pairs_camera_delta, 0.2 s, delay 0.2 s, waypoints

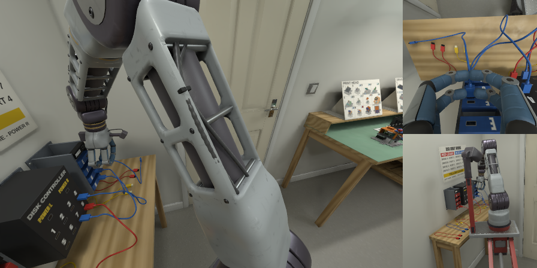R -363 109 547, -10 86 50, 24 51 -83, 0, tips 18 -7 131, 18 5 131, -18 14 131, -18 -13 130. Base. Camera 1414, 0 -86 -51

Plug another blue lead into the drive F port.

position x=-5 y=+1 z=-2 rotation rx=-0.5 ry=+0.2 rz=+0.7 grip=+1 thumb thumb_x=+0 thumb_y=+17 thumb_z=-14 index index_x=+0 index_y=-26 index_z=-23 middle middle_x=+0 middle_y=-27 middle_z=-20 ring ring_x=+0 ring_y=+27 ring_z=-19 | base forward=+0 left=+0 turn_left=+0.0
